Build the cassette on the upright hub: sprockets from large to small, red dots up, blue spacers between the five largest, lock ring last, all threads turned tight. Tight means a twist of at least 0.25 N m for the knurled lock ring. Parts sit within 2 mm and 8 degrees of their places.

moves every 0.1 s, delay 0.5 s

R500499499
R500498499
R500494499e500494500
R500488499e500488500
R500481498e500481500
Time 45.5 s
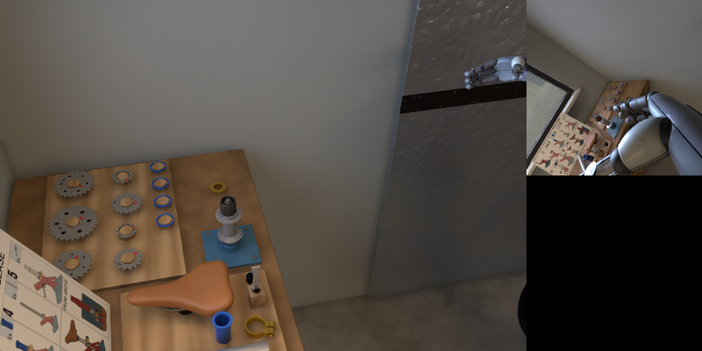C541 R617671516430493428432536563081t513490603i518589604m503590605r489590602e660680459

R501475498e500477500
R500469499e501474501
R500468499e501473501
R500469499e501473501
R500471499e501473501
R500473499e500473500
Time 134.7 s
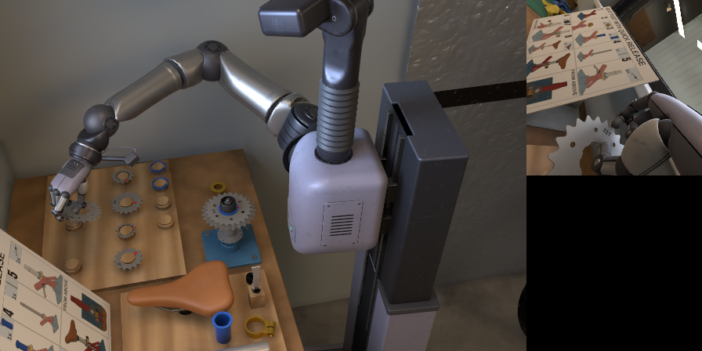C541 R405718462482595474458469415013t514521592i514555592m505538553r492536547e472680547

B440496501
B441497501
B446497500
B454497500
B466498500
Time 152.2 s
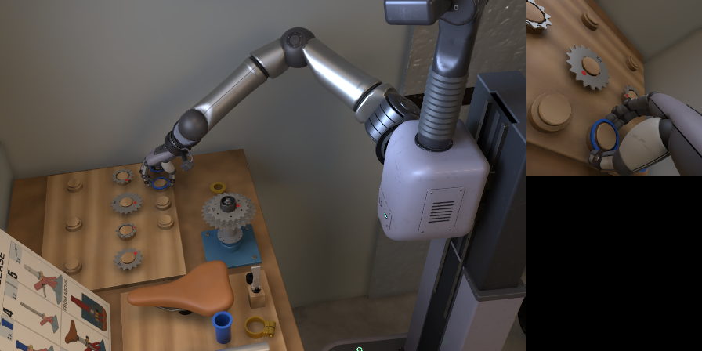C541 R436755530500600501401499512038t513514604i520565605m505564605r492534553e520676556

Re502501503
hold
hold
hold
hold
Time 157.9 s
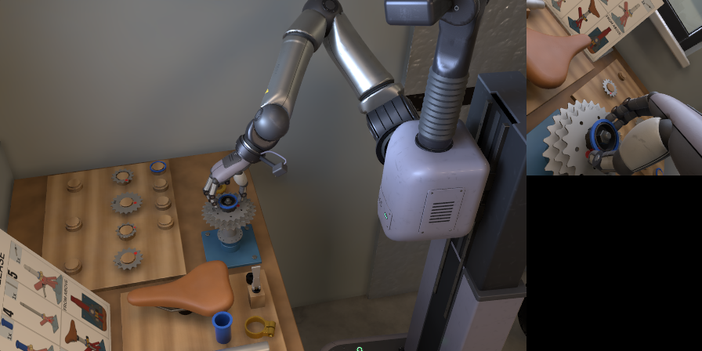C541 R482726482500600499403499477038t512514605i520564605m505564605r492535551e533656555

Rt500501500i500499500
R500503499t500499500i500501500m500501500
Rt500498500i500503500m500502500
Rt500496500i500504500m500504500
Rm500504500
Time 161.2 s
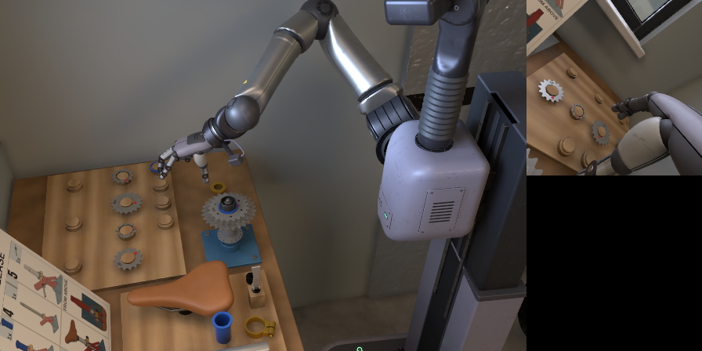C541 R456719495479598501402479500081t513493604i520586605m505586605r492534555e530658554

R458542521499501491500
R466539516499500488500
R477535510498500484500
R487528504497500485500
R495522501498500490500
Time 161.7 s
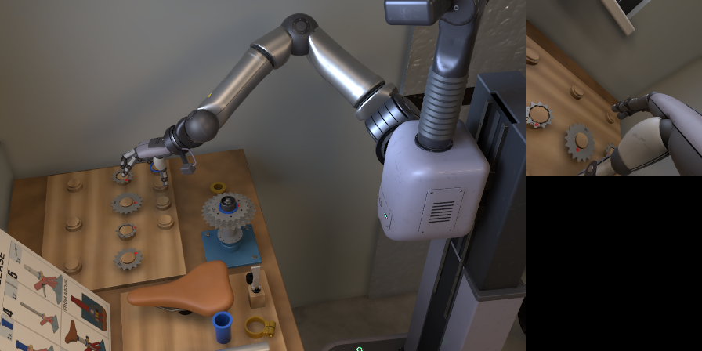C541 R430733508476597503404476511081t513493604i520586605m505586605r492534555e517668546

R499515499499500495500
hold
hold
hold
hold
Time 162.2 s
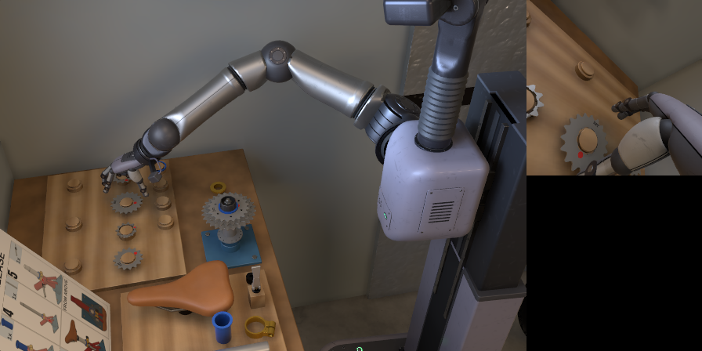C541 R419748513494600502401494512081t513493604i520586605m505586605r492534555e509676538

hold
hold
hold
R502498499
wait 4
R500502499
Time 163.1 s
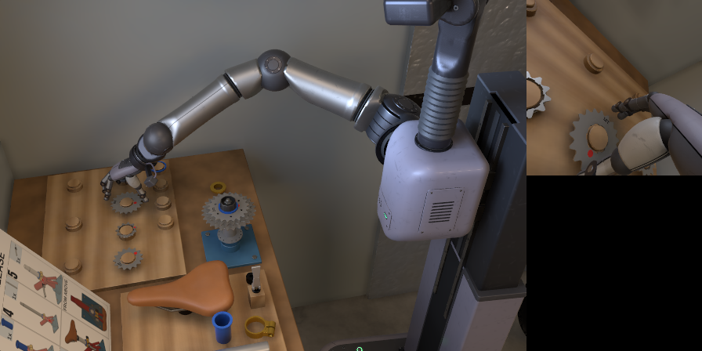C541 R419752513498600501401498512081t513493604i520586605m505586605r492534555e507679536

R500506499
R499510499
R499510499499499500500
R500507499
hold
hold
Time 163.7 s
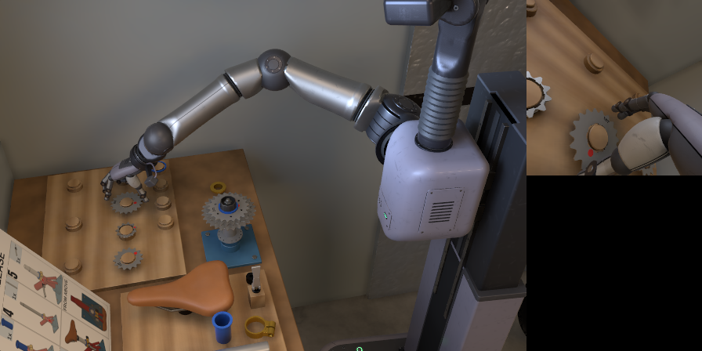C541 R419752513498600501401498512081t513493604i520586605m505586605r492534555e507679536

Rt500505500i500497500m500496500
Rt500506500m500495500
Ri500497500m500495500
Rt499504500i500496500m500495500
Rt499500500m500499500
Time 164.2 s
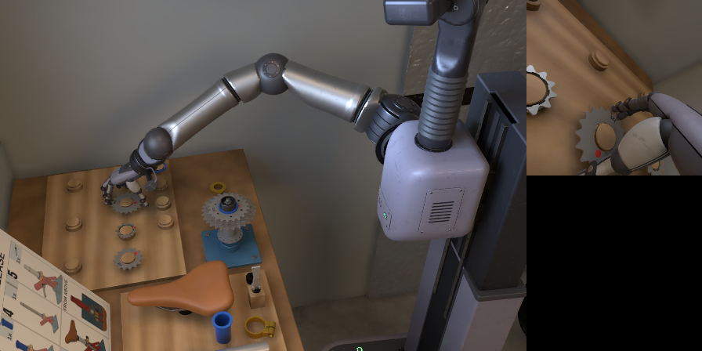C541 R418756513498600500401499511081t513493604i520586605m505586605r492534555e507681536

Rt500504501i499500500m500499500
R501498499t501508501m500498500r500500498
R501495499t501509501i500501500
R501492499i500498500r500500497e502498503
R501489499t500505500m500496500e502498504
R501487499i500497501r500500498
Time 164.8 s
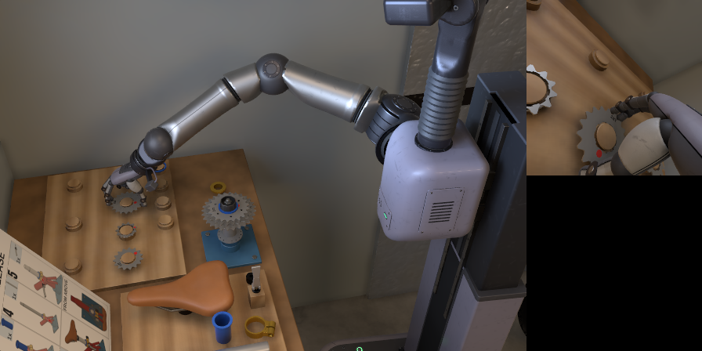C541 R418756513499600500401499511072t513497604i520581606m505581605r492534555e507681536

R501486499r500501498
R501486499
R501490500
hold
hold
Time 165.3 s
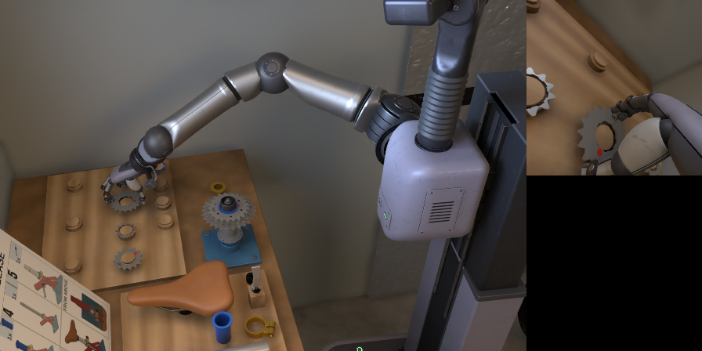C541 R418754513499600500401499511071t513499604i520583605m505582605r492534552e507681536

hold
R513488493500499501500
R526476486500497501500
R538466481500496501500
R543463479500495500500e524469521
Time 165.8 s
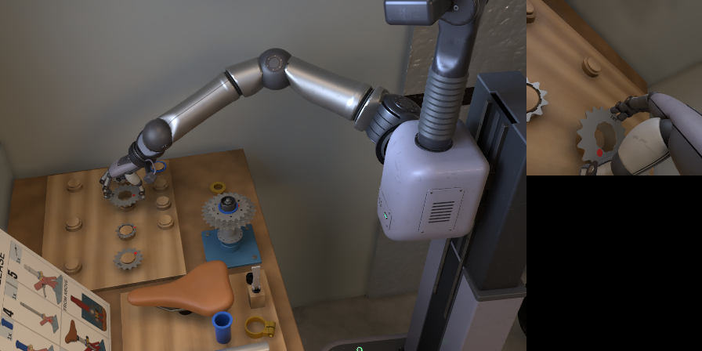C541 R418750513499600500401499511071t513499604i520582606m505582605r492535550e508679537

R545462478499495500500e526472521
R545462477499495500500e526476520
R545461477499495500500
R546462477500495499500
R547465476500494499500
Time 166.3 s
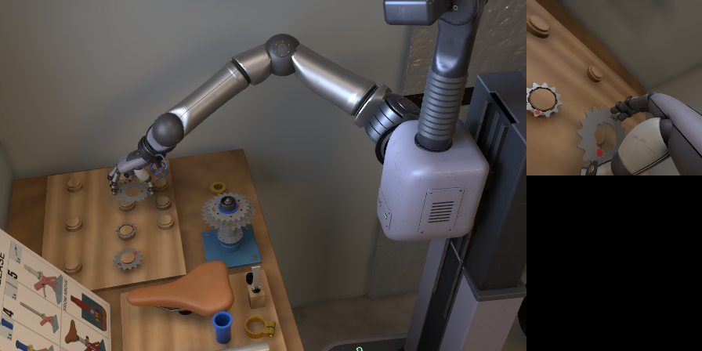C541 R426743509497600499400497508071t513499604i520582606m505582605r492535550e511672541

R548470475499494499500
R547477476499495500500e521488511
R546483477499495500500e518492510
R545490477500495500500e515493508
R545494477500495500500
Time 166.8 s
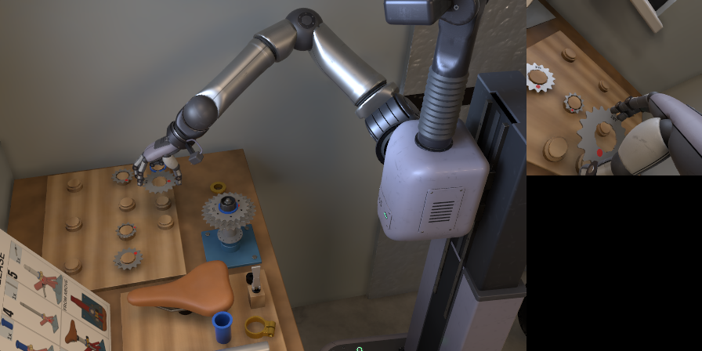C541 R445727500497600498400497501071t513499604i520582606m505582605r492535550e522661549

R545498477500496500500
R544499478499496499500
R538502481499496499500
R530505485
R519509490500498500500
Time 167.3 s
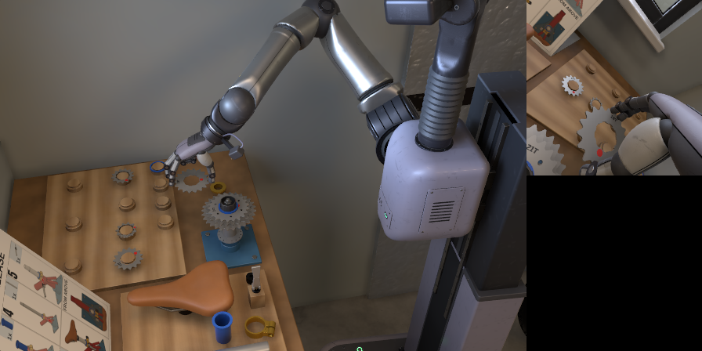C541 R465719491497600497400497493071t513499604i520582606m505582605r492535550e531656553

R511511493
R505513496
R502513498
hold
hold
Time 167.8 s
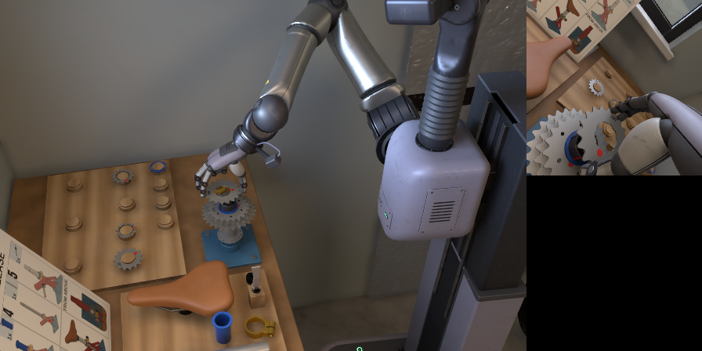C541 R481720483497600496401497488071t513499604i520582606m505582605r492535550e535653554

R500501499
hold
hold
hold
R501499499
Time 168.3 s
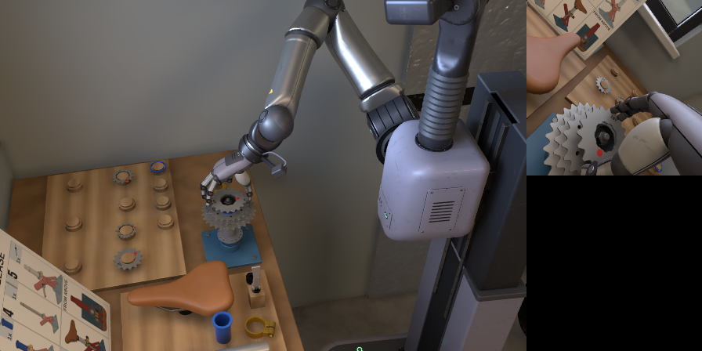C541 R483725482497600496401497488071t513499604i520582606m505582605r492535550e533653552

hold
R501499499500499500500
hold
R500500500
hold
R500501499
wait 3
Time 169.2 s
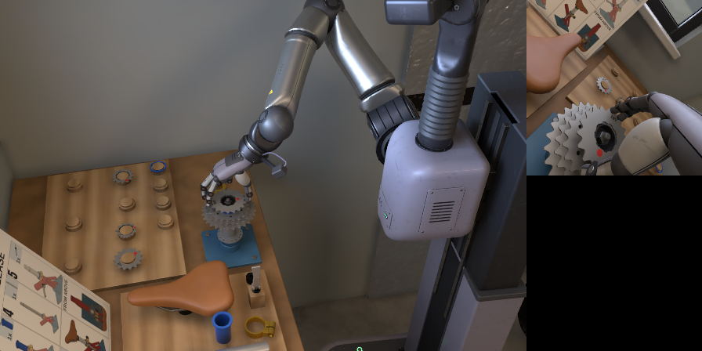C541 R483725482498600496401497487071t513499604i520582606m505582605r492535550e533653553

R501500499
hold
R501500500
hold
hold
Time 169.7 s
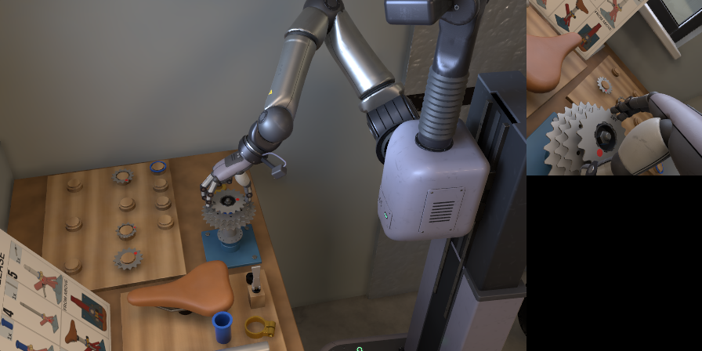C541 R482725482498600496401497487071t513499604i520582606m505581605r492535550e533653552

R500500499
hold
hold
R500501499e499504502
R501502499
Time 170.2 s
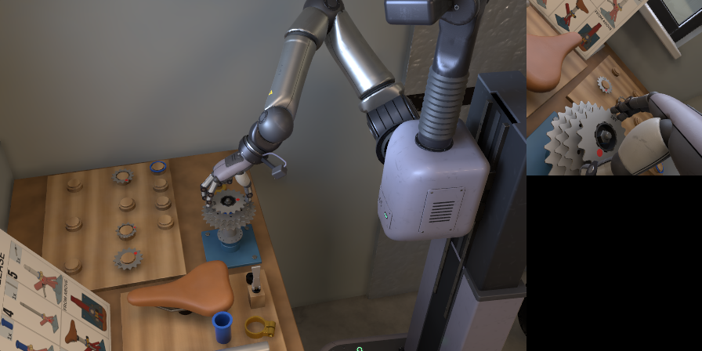C541 R483725482498600496401497487071t513499604i520582606m505581605r492535550e533653553

R501505499
R501507499t500505501i500499500m500498500
R501507499t500502500m500499500
Rt500499500i500501500m500501500
R500501499t500498500i500502500m500502500
Rt500496500i500501500m500503500
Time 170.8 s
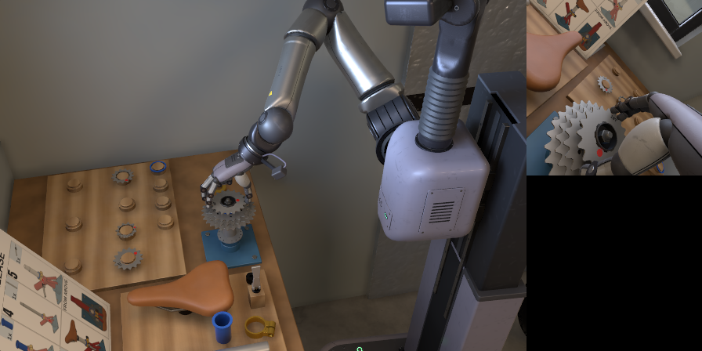C541 R483726482498600496401497487071t513499604i520582606m505581605r492535550e533654553

Ri500502500m500503500
Ri500500501m500501500
Ri500498500
R501499499t500498500i500498500r500499502
R501493499t500499500i500500499r500499504
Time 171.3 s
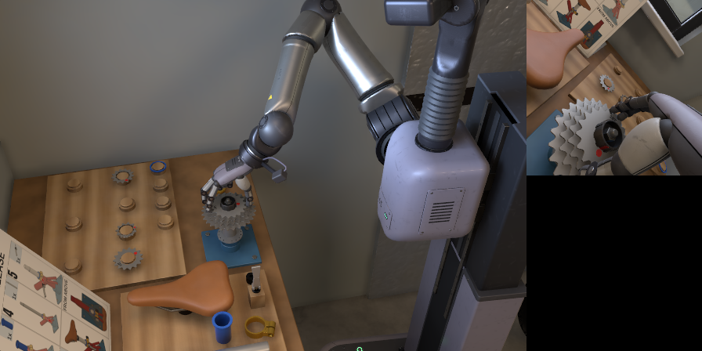C541 R483728482498600496401497487074t513497604i520584606m505583605r492535550e532655553

R501487499
R500481499i500501500
R500478499t500501500i500501500r500500501
R500475499r500500501
R501476499
R501482499500500499500
hold
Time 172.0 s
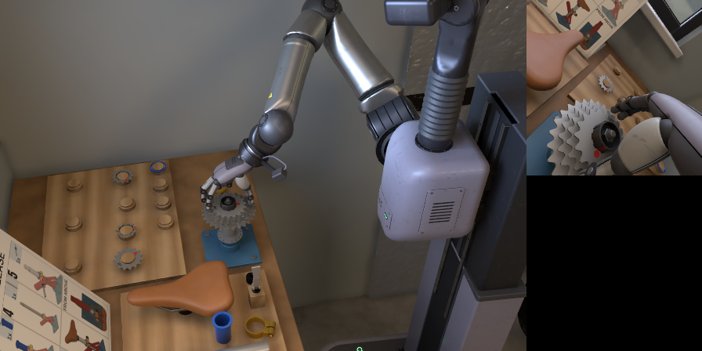C541 R483727482498600496401497487079t513493604i520583605m505585605r492534554e533654553

hold
hold
hold
hold
hold
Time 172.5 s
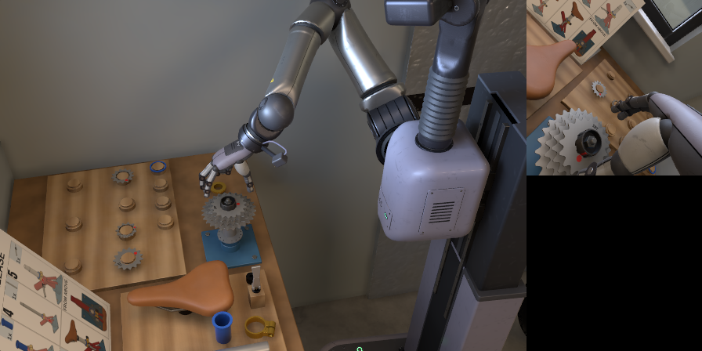C541 R483717482498600496401497487078t513494604i520584605m505585605r492534555e537652554

R499500499
hold
hold
R500500499
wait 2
R492501510501506503500t500510500i500491500m500491500
R483502522502512507500t500514500i500487500m500487500e501504506
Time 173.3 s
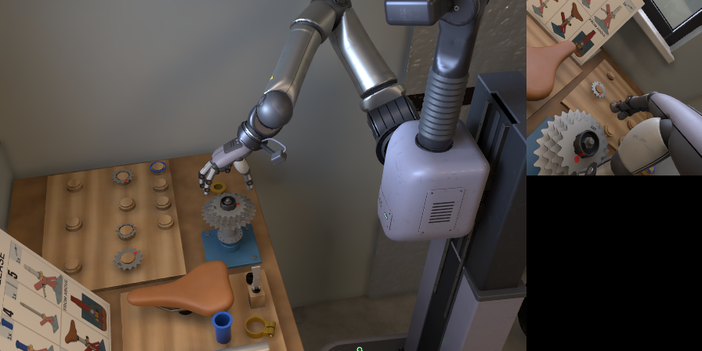C541 R482717482498600496401498487078t513494604i520584605m505585605r492534555e537652554

R476502532502517509500t500513500i500488500m500488500
R473503536503519510500t500504500i500499500m500498500
R472503537503520510500t500507500i500497500m500496500r500500498
R472503537504520510500t500503500i500499500m500499500r500500501
R470504539504520510500t500507500i500496500m500497500r500500499
R468506542503520510500t499499500m500498500r500500501
R466511545503519509500e490511502
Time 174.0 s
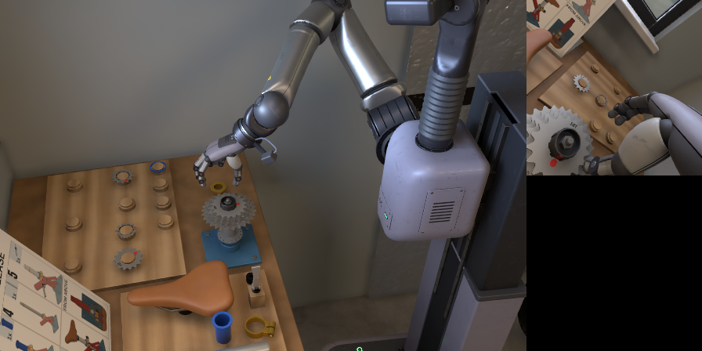C541 R477717490491600498400491500053t513507604i520572605m505573605r492534555e537653555

R464515547502518507500e488515504
R463520548501514504500t500499500
R463523548501511502500
R464528547500506500500
R464531546499503498500
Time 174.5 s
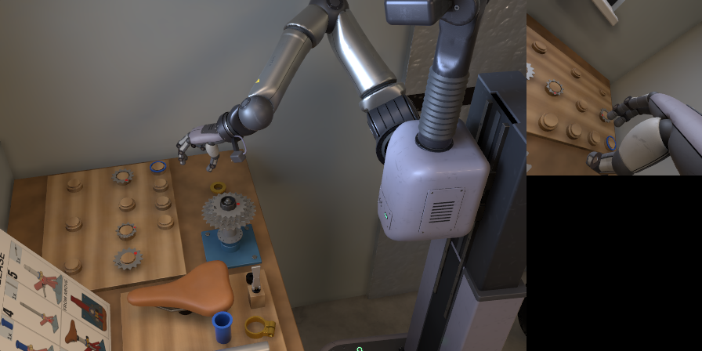C541 R463720507478597507407477528047t513511604i520570605m505571605r492534555e536654555

R465533545498501496500
R466533544497500494500
R469533540496500493500
R473531534495500491500
R481529523494500488500
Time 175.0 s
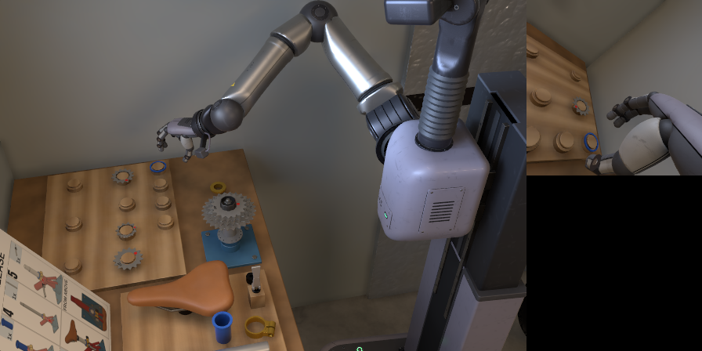C541 R445730529476596512414474543048t512509604i520570605m505570605r492534555e530663557

R489525513493500486500
R495521504494500489500
R499516501496500494500
R500510499
hold
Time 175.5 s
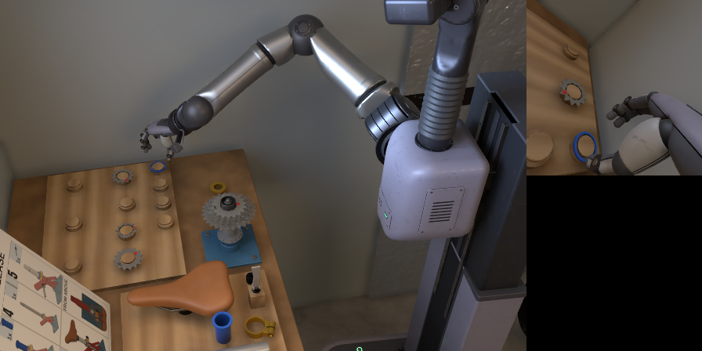C541 R434744544487599507412485545048t512509604i520570605m505570605r492534555e524669556

R501500499500500500500
R501499499
hold
hold
hold
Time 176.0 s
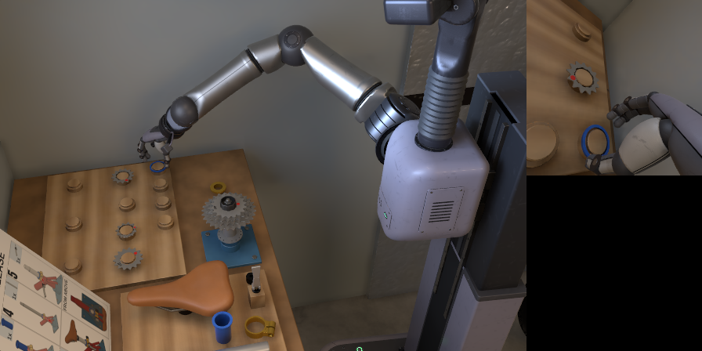C541 R432752546499600500411499545048t512509604i520570605m505570605r492534555e519674553

hold
R501498499
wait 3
R502502500
R502504500
R502507500
R502507500
R502507500500500499500
R502507500
hold
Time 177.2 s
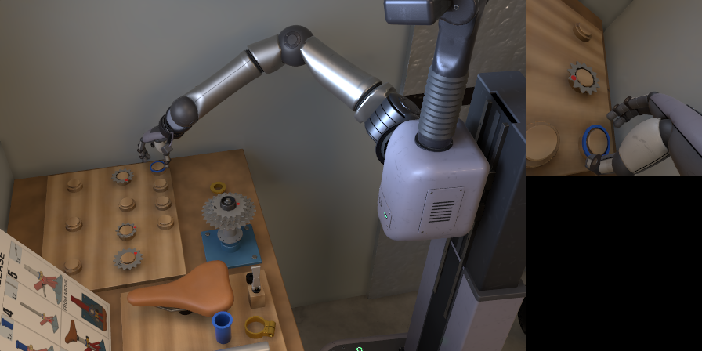C541 R432752546499600500411499545048t512509604i520570605m505570605r492534555e519674553

hold
hold
Rt500504500i500496500m500496500
Rt500505500i500495500m500495500
Rt500505500i500495500
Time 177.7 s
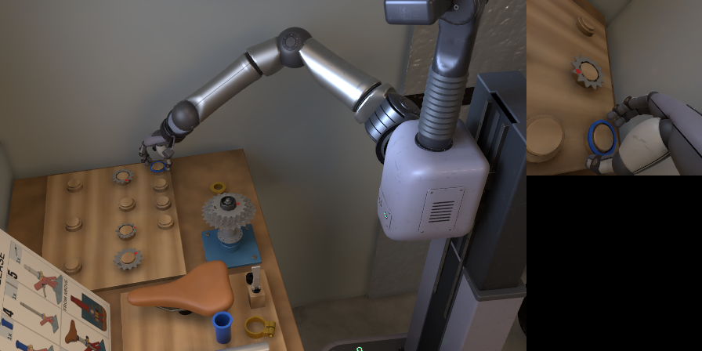C541 R432755547499600500411499545048t512509604i520570605m505570605r492534555e518675553

Rt500504500i500495500m500495500
Rt500502500i500498500m500499500
Rt500503500m500499500r500500499
Rt500505500i499499500m500499500r500500498
R501496499
R501492499i500498500m500498500r500500498e503499503
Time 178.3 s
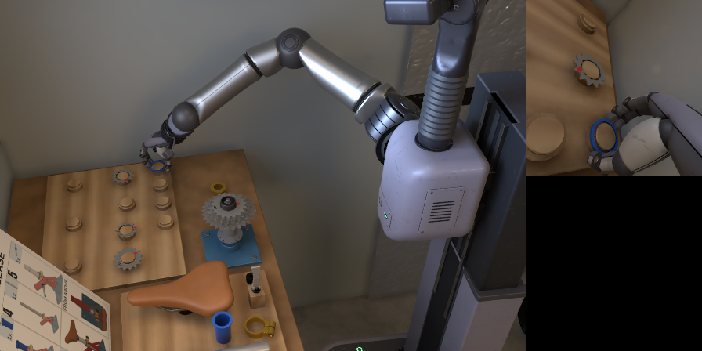C541 R433756547500600500411500545039t513513604i520565606m505565605r492534555e518675552

R501489499i500497499m500497499r500501498e504499504
R500487499
R500486499
R500487499
R501491499
hold
R501497500
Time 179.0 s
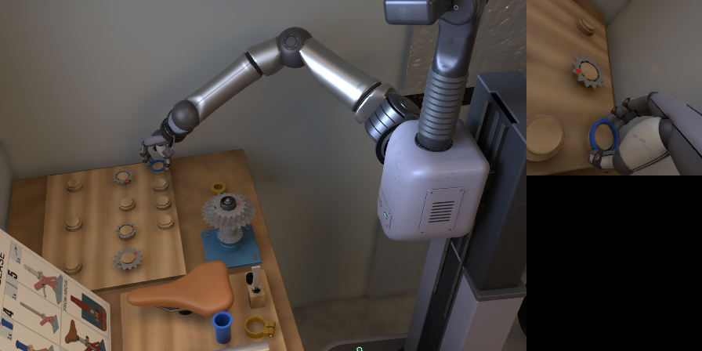C541 R433754547500600500411500545038t512514605i520564606m505565605r492534553e519675553

hold
hold
hold
R511489485500496500500
R522479471500492500500
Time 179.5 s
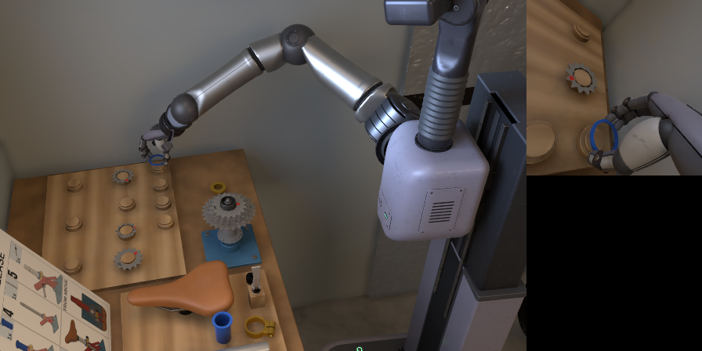C541 R432750546500600500411500545037t512514605i520564605m505564605r492535552e520673554

R531471459501489500500
R534467455501488500500e522480510
R535467454501488499500e521482509
R535467454500488499500
R535467454500487499500
R535467454500487499500
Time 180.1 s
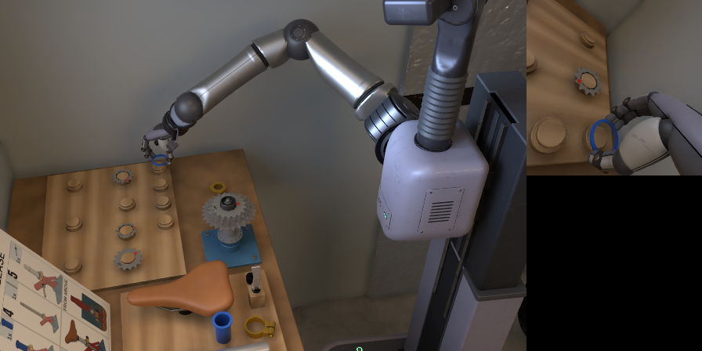C541 R438745539499600500408499539037t512514605i520564605m505564605r492535552e524669556

R535467454501487499500
R535468454501487499500e513485497
R535472453501487499500e510486496
R535477453501486498500e508487495
R534483454501485498500
